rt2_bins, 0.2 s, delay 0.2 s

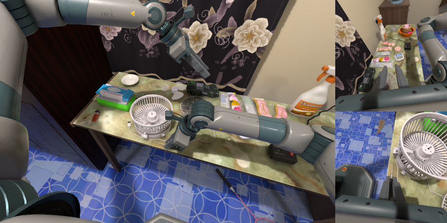R 455 125 18, 0 42 -91, 100 -1 0, 11. L 647 40 281, 19 -68 -71, -97 -26 0, 28. Base. Head 17 48. Camera 130 25 615, 63 20 -75, 30 -95 0

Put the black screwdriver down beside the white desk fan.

0 128 128 128 128 126 128 207 128 128 128 128 128 128 200 128 128 128 128 128
